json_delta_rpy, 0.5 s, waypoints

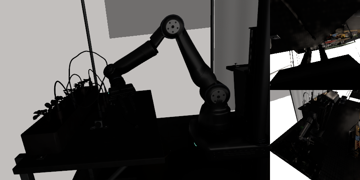R 453 142 64, -34 73 -59, -91 -42 0, 27. Base. Camera 379 865 348, 6 -96 -27, -99 -3 -11

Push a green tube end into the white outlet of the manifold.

{"arm": {"position": {"x": -13.8, "y": 29.3, "z": -48.4}, "rotation": {"roll": -0.2, "pitch": 0.0, "yaw": 4.0}, "grip": 0.26}}
